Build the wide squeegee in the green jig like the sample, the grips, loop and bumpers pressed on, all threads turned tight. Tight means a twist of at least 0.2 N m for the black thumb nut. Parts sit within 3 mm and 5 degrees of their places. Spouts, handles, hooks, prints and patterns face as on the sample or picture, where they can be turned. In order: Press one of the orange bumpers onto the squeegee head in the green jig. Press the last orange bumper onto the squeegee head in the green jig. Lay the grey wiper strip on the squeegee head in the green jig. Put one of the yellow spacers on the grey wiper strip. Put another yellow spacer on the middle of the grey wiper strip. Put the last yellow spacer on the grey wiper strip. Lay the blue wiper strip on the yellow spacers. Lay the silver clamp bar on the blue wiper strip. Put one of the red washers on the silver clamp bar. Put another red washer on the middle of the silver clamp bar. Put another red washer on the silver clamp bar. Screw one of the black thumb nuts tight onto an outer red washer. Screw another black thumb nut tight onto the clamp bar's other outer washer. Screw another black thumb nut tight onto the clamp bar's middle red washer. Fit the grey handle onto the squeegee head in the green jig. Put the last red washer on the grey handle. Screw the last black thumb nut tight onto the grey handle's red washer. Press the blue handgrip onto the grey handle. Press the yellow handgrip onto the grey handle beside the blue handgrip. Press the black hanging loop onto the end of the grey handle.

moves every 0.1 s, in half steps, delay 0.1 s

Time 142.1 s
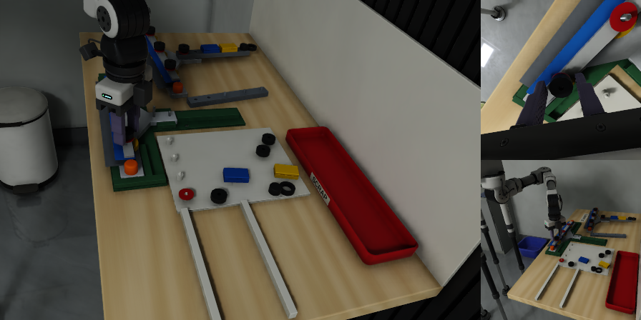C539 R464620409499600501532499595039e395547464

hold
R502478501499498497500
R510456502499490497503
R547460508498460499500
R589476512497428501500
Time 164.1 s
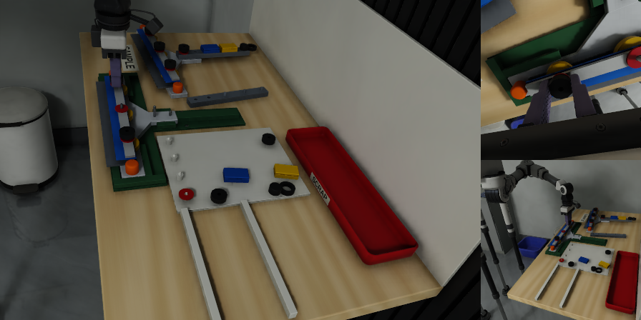C539 R448620457499600501510501400027e362536457

R500500500499618497500
R500500500499618497500
R500500500499618497500
R500500500502618496500
R502500501502618496500e496514500
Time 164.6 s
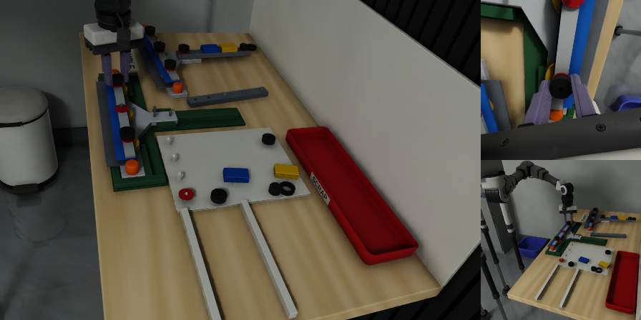C539 R448620457499600500415499447027e361538457

R502500501501618498500
R502500501499618497500
R502500501500618496500
R502500501500618496500
R502500501500618496500
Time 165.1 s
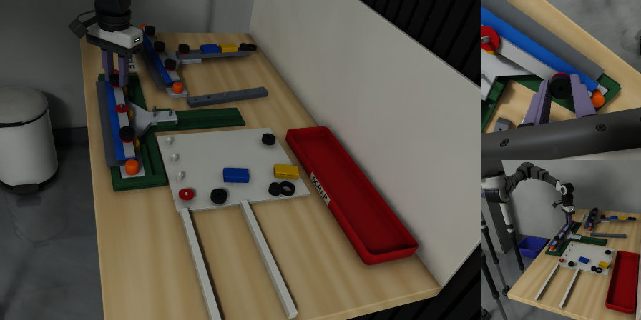C539 R448620457499600500414499551027e361540458

R502500501500616496512
R502500501500598496500
R502500501499568497500
R502500501499512497500
R503500499499458497500
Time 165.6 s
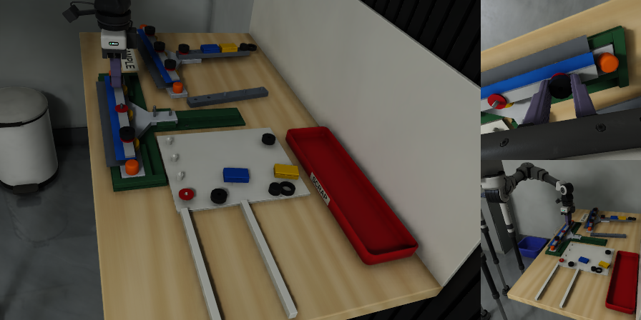C539 R448620457499600501480499598034e360540458

R501500498498418499500
R498500499497394501500e498504499
R500500500497384501500
R500500500499382502500
R500500500499382502500
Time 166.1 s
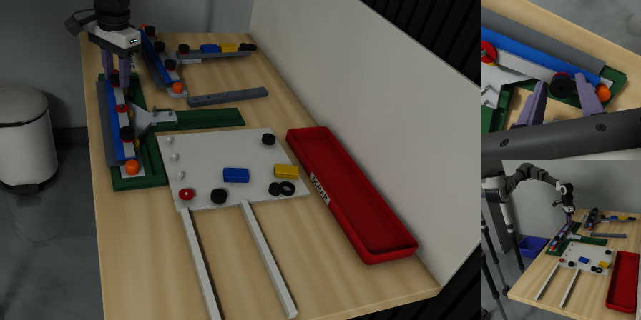C539 R448620457500600500412500548039e360540457

R500502500499382502500
R500500500497382501500
R500500500497382501500e500500500
R498500499499380502500
R500500500499382502500
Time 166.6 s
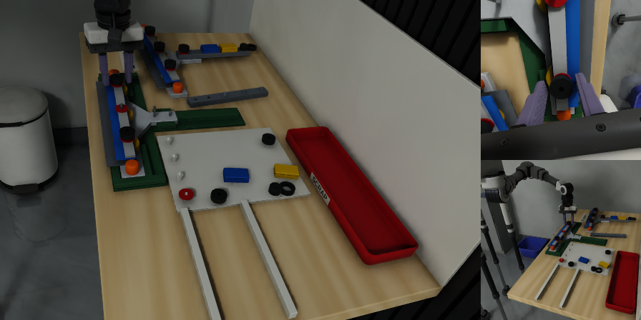C539 R448620457500600500418500443039e360539457

R500500500499382502500
R500500500499382502500
R500500500497382501500e498500499
R500500500497382501500
R500500500499382502500
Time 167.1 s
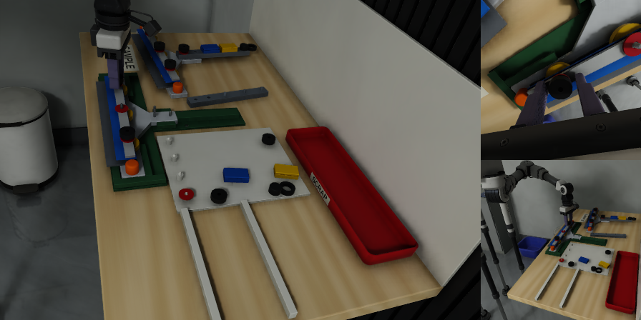C539 R448620457500600499514499401039e361537457

R500500500499382502500
R500500500499382502500e498494499
R500500500499382502500
R500500500499382502500
R500500500499382502500
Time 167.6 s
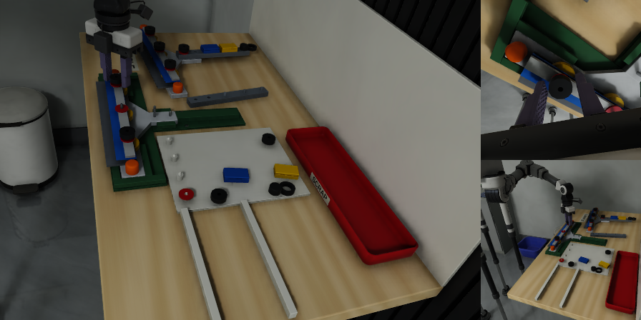C539 R448620457500600500595500468039e361535457

R500500500499382502500e504494500
R500500500499382502500
R500500500497382501500
R500500500497386501485
R500500500499404502500
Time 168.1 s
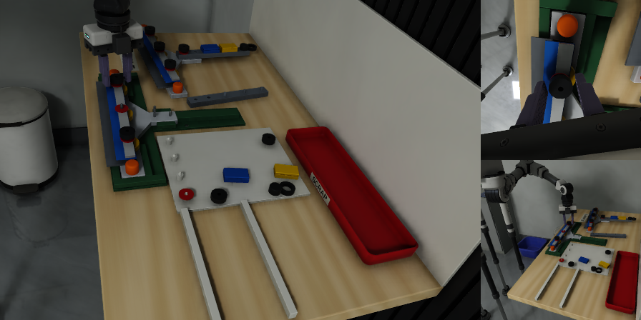C539 R448620457501600500571500570039e362532457

R500500500499428502500
R500500500499460502500
R500500500500486500493
hold
hold
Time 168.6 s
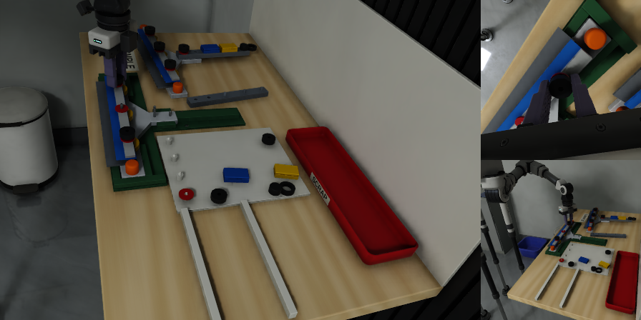C539 R448620457500600500534500594027e363530456

hold
hold
R500500500500528500500
R500500500500558500500e495512502
R500500500501586498500
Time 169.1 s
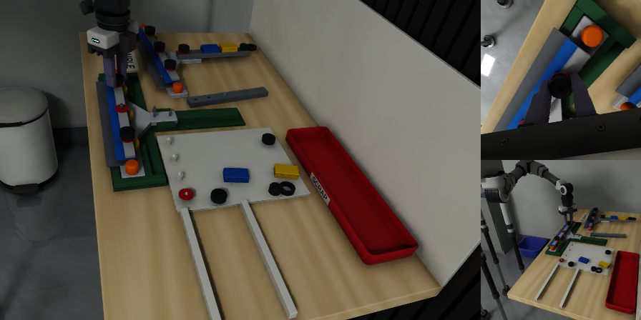C539 R448620457500600500547500588027e363530457

R500500500501606498500
R500500500501616498500
R502500501502618496500
R502500501502618496500
R502500501502618496500
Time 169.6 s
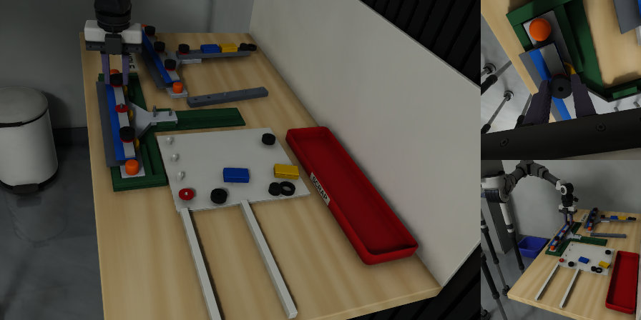C539 R448620457499600500600501507027e362533457

R502500501500618496500
R502500501500618496500
R502500501500618496500e491518500
R502500501500618496500
R503500499500618496500
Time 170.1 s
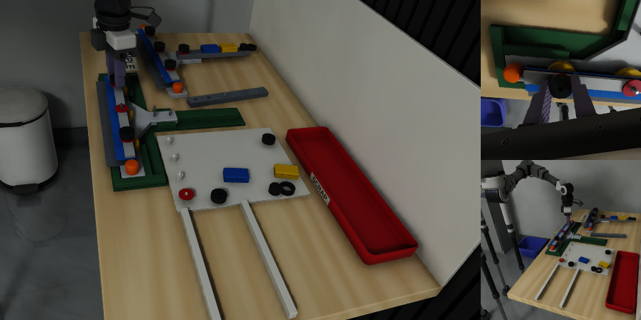C539 R448620457499600500551501414027e362536457

R503500499498618495500
R503500499497620497500
R503500499499620497500
R503500499499618497500
R503500499500618496500
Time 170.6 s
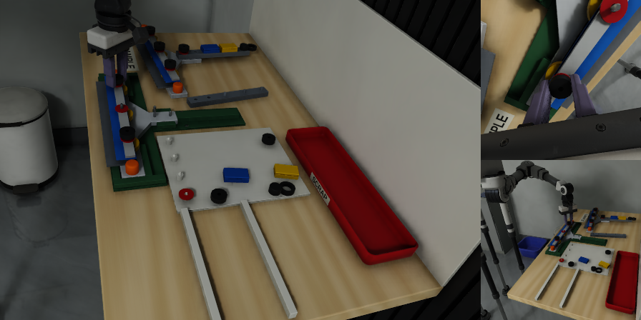C539 R448620457499600500446500416027e361538458

R503500499500618496500
R501500498499618497500
R501500498499618497500
R501500498500618496500
R501500498500618496500
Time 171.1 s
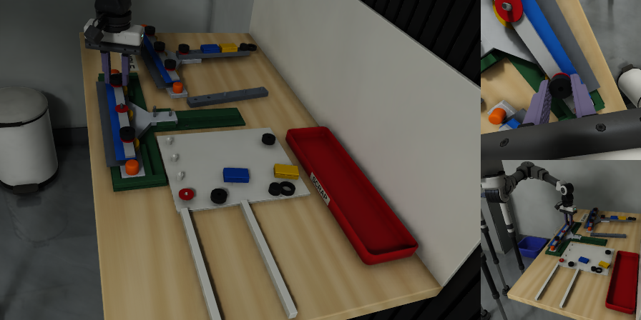C539 R448620457499600500401499510027e361539458

R501500498500618496500e492512499
R503500499499618497500
R502500501499616497512
R502500501499598497500
R502500501499568497500
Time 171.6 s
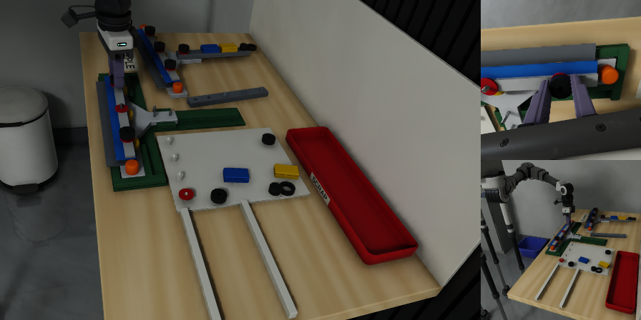C539 R448620457499600501462499593028e361540458

R500500500499512497500
R498500499498458499500
R498500499498416499500
R500500500499392502500e502504501
R500500500499384502500
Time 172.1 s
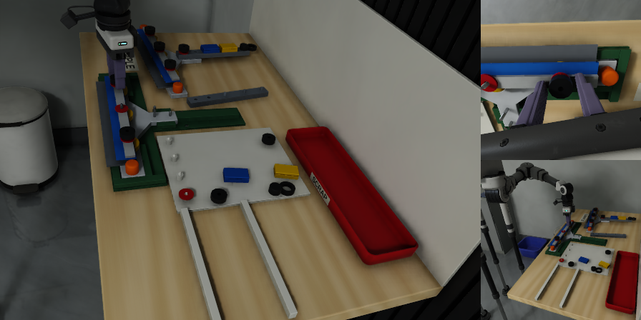C539 R448620457500600500441500581039e360540457

R500502500499382502500
R500500500499382502500
R500500500497382501500
R500500500497382501500
R500500500499382502500
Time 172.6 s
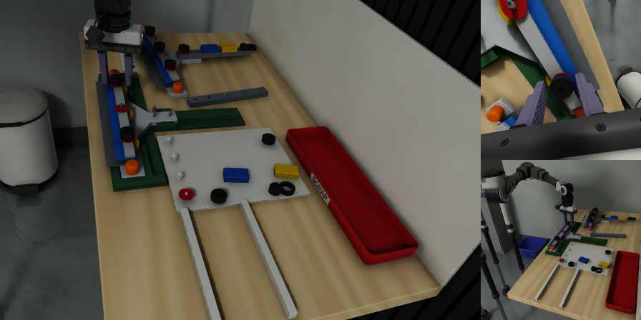C539 R448620457500600500401500484039e360539457

R500500500499382502500e500500500
R500500500499382502500
R500500500499382502500
R500500500499382502500
R500500500499382502500
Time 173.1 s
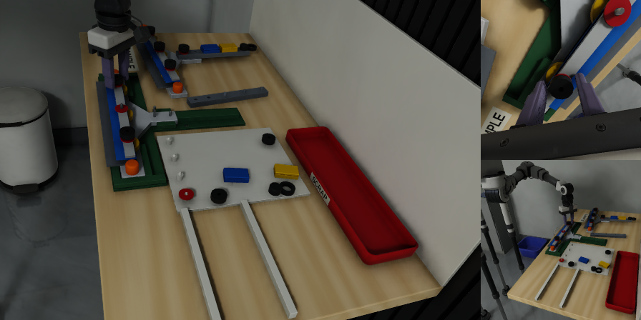C539 R448620457500600500470500405039e361538457

R500500500499382502500
R500500500499382502500e500500500
R500500500499382502500
R500500500499382502500
R500500500499382502500
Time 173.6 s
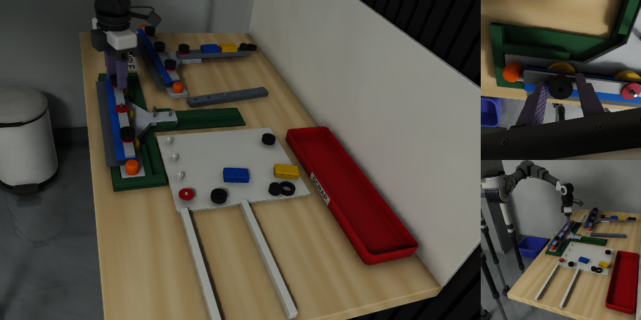C539 R448620457500600500572500430039e361537457

R500500500499382502500
R500500500499382502500
R500500500499382502500e503492499
R501500498499382502500
R501500498499382502500
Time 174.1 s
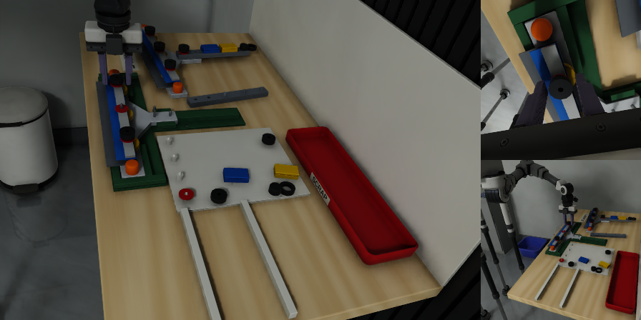C539 R448620457500600500594500533039e362534457

R500500500499384502481e498494499
R500500500499404502500
R500500500499428502500
R500500500500460500500
hold
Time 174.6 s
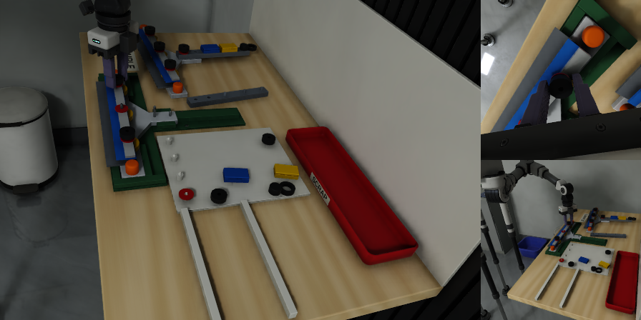C539 R448620457500600500536500593027e363532457

hold
hold
R500500500500500500500
R500500500500500500490
hold
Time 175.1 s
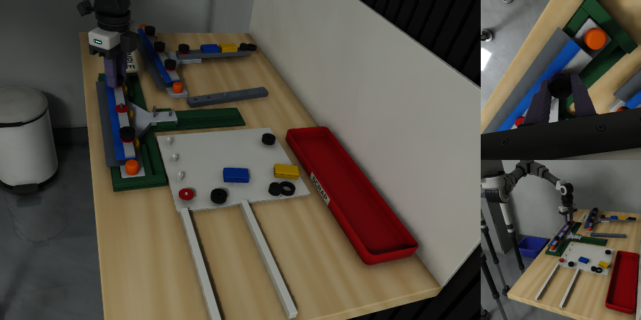C539 R448620457500600500534500594027e363532457

hold
R500500500500526500500
R500500500501554498500
R500500500501582498500
R500500500501604498500
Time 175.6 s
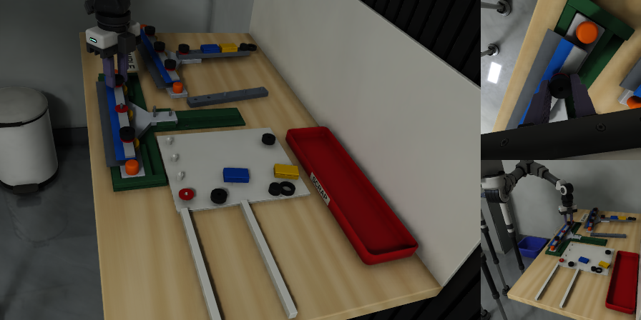C539 R448620457500600500558500581027e362532457

R500500500501614498500
R502500501502616496500
R502500501502612496500
R502500501500606496500
R502500501500598496500e489514500
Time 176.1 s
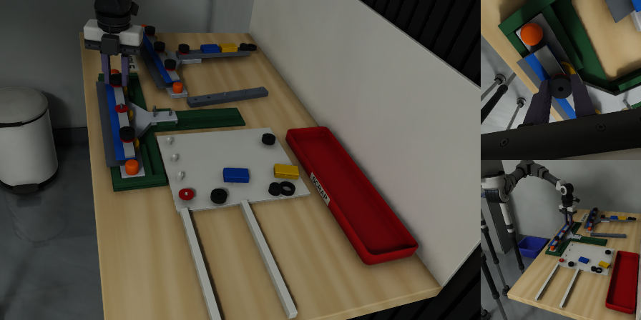C539 R448620457499600500600501491027e362534457

R502500501500588496500
R502500501500576496500
R502500501500568496500
R502500501499562497500
R504500502499558497500
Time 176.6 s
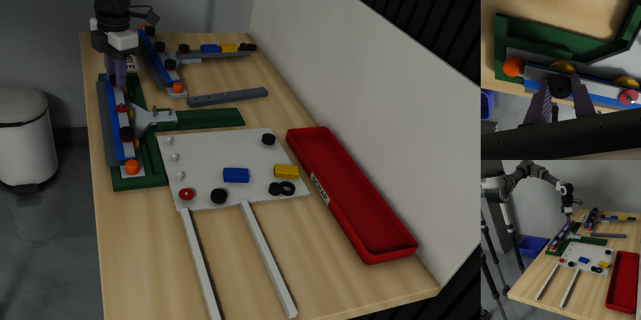C539 R448620457499600501567501426026e362536457

R504500502497556497500
R503500499498556495500
R503500499498556495500
R503500499497556497500
R503500499497556497500
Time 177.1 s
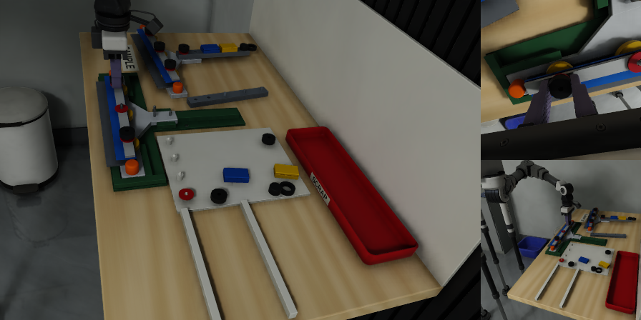C539 R448620457499600501521501402026e362536457

R503500499497556497500
R503500499497556497500
R503500499499556497500
R503500499499556497500
R503500499497556497500
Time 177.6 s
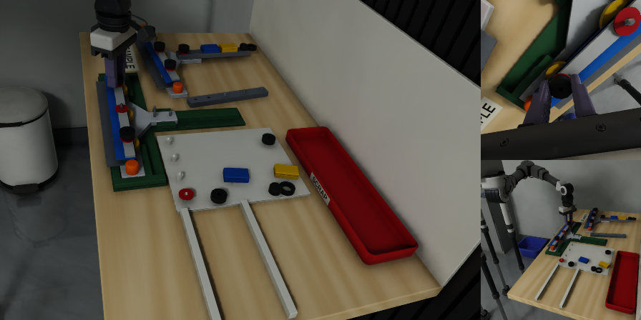C539 R448620457499600501470500405026e362537458

R503500499497556497500
R503500499499556497500
R503500499499556497500
R503500499499558497500e491514500
R503500499499558497500
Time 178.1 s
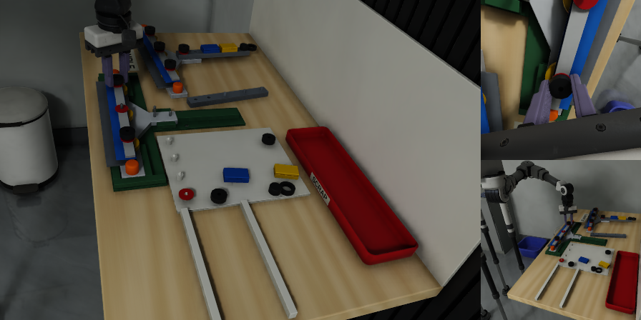C539 R448620457499600500426499432026e361538458

R503500499499556497500
R501500498500556496500
R501500498500558496500
R503500499499558497500
R503500499499556497500
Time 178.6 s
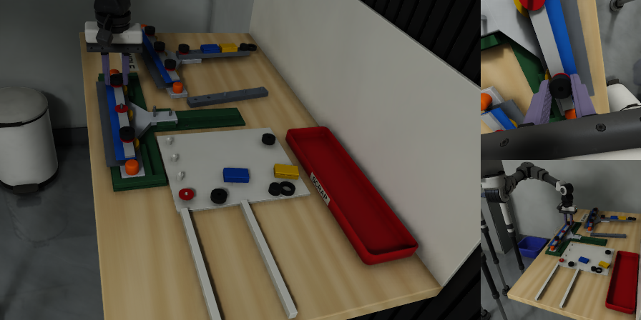C539 R448620457499600501402499479026e361539458

R503500499499556497500
R503500499499556497500
R503500499499544497500
R501500498499528497500
R501500498499522497500
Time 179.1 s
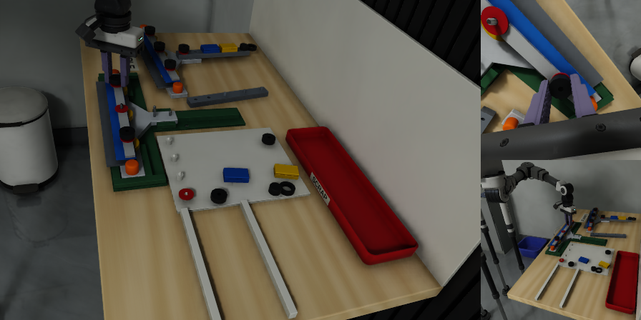C539 R448620457499600501403499523026e361539458

R501500498499520497500
R503500499499520497500
R503500499499520497500
R503500499499520497500
R501500498499520497500
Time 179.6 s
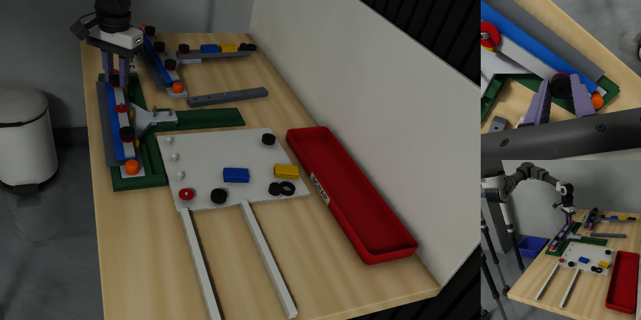C539 R448620457499600501408499539026e361539458

R501500498499520497500
R501500498499520497500
R501500498499520497500
R501500498499522497500
R501500498499522497500
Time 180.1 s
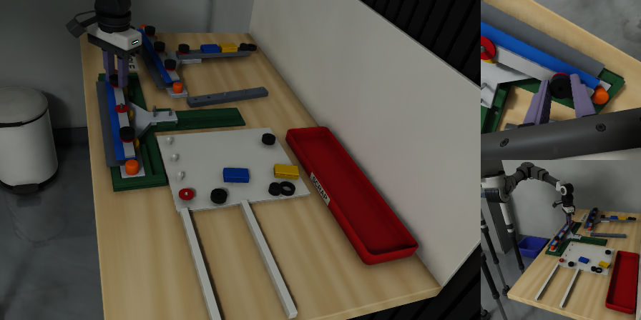C539 R448620457499600501416499554026e361539458

R501500498499520497500
R501500498497520497500
R501500498497522497500
R501500498499522497500
R502500501499522497500
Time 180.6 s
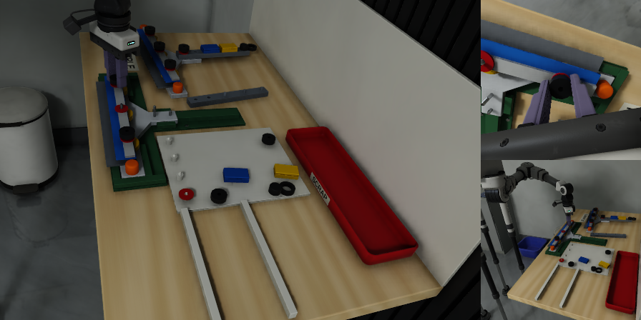C539 R448620457500600501426499567027e360540458

R500500500500496500500
hold
hold
hold
hold
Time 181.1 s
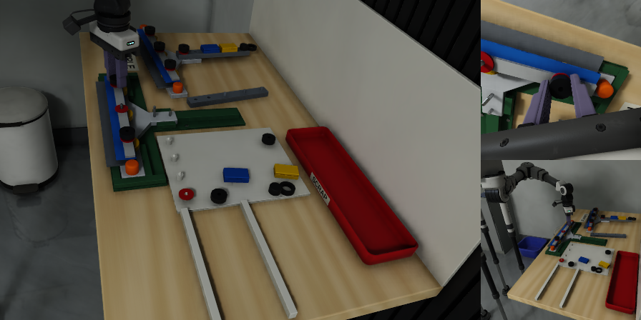C539 R448620457500600501426499567027e360540458

R500500500500512500500
R500500500500524500500
R501500498500522500500
hold
hold
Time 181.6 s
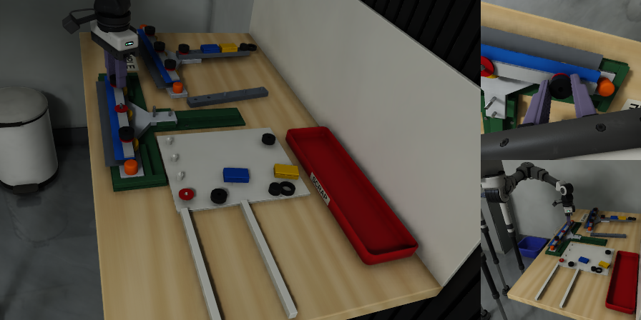C539 R448620457499600501430499572027e360539458

hold
hold
R500500500500512500512
hold
hold
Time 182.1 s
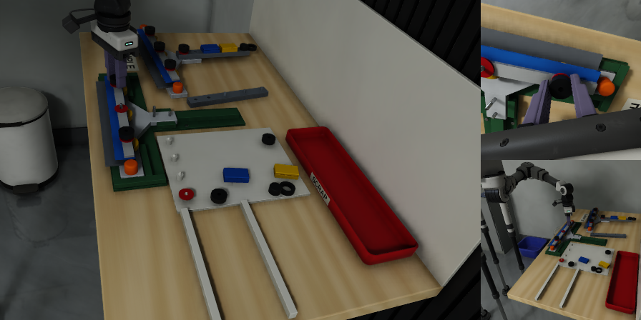C539 R448620457499600501431499572027e361539458

hold
hold
hold
R500500500
hold
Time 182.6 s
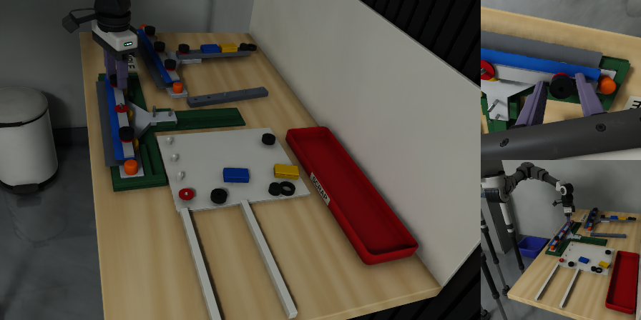C539 R448620457499600501434499575039e361539458

hold
R500478500498498499500
R508458497498492499503
R541458488498464499500
R581470477500430500500
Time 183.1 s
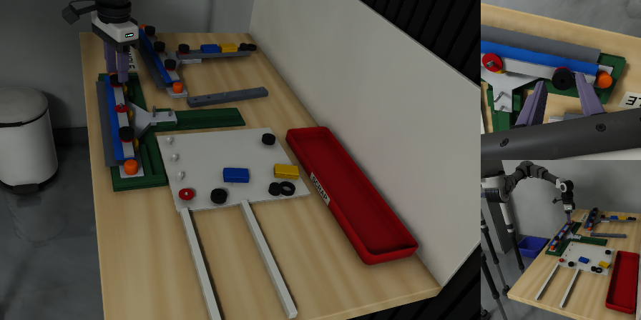C539 R450615456500600500430500571039e360537457

R604488470499410502500
R612500467499402502500
R612504467499400502500
R614504466499398502500
R614506466500398500500
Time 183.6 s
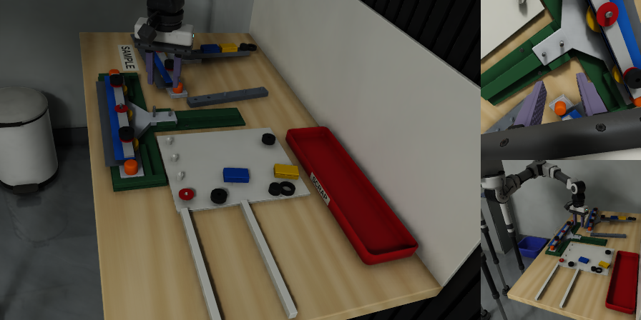C539 R478612448499600500400499493042e388535462

R614506466500398500500
R614504466500398500500
R614504466500398500500
R613506468500398500500
R613508468500400500500
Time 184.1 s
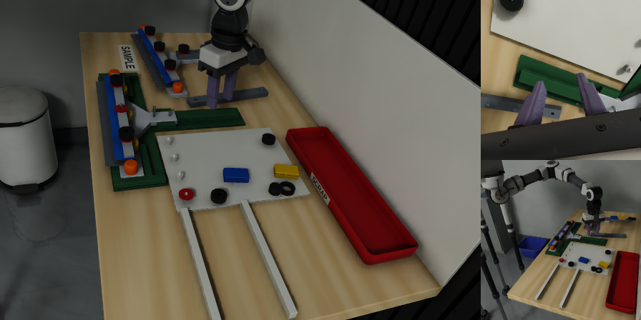C539 R510614438500600500448500415042e420535458

R609514468500410500500
R598520472500424500500
R570528481500454500500
R543528489501482498500
R519518497
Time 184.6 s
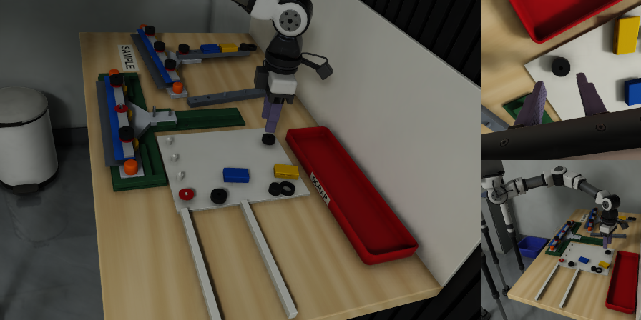C539 R534618431500600499510499401042e446540445

hold
R499500502500500500500
hold
R500500500500498500500
R500502500500494500500
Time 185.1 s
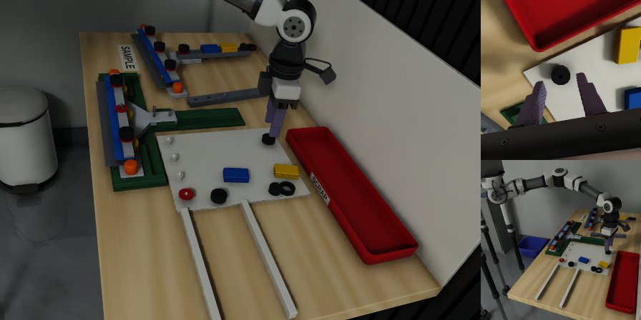C539 R536620431500600499511499401042e448542444

R499504502502488501500
R499506502502480501500
R500508500500476500500
R498508499500474500500
R498508499500474500500
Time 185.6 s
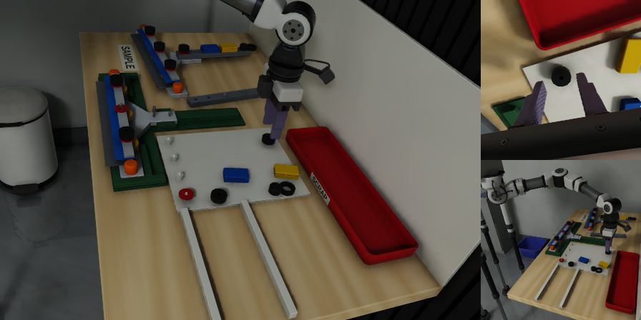C539 R536621431500600500527500404042e448542443

R500506500500480500500
R500508500500488500500
R500516500500494500500
R498526499
R498528499
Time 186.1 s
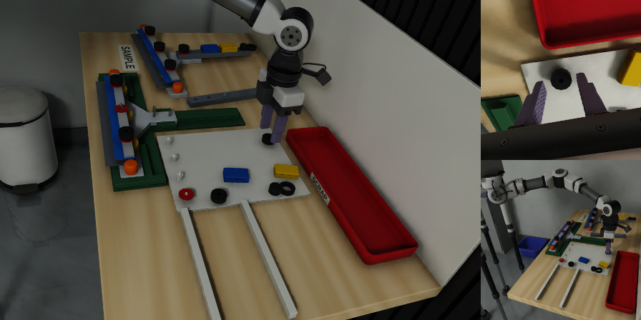C539 R535625431500600500540500408042e448543443

R501526498
hold
R500504500
hold
R500500500500500500481
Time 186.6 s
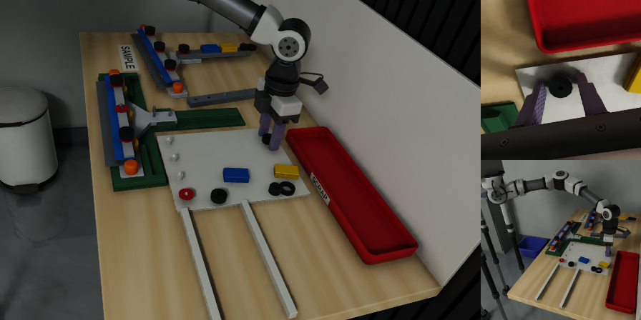C539 R535629431500600500540500408042e449546443

hold
hold
hold
hold
hold
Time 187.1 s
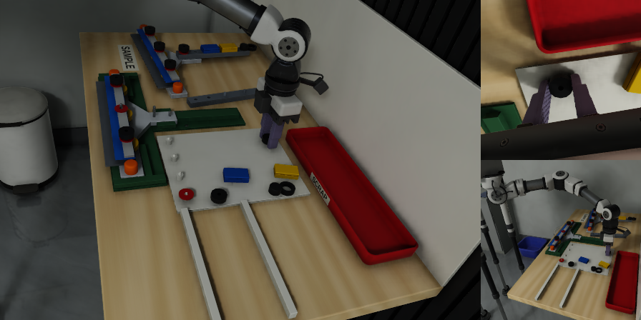C539 R535629431500600500540500408028e449546443

hold
R500500500500500500494
hold
hold
R499478502
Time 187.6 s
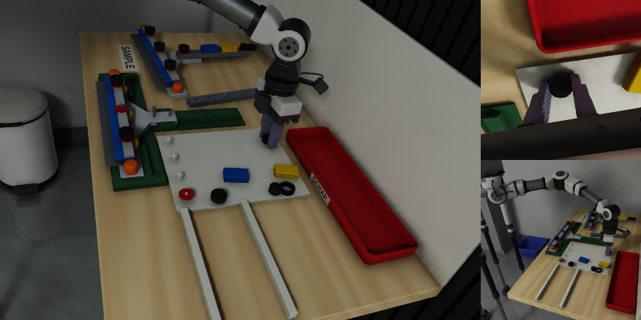C539 R535629431500600500540500408028e449546443

R497452501500498500500
R479424502500486500500
R455414502499468502500
R420434503499440502500
R387464502499418502500e403442544
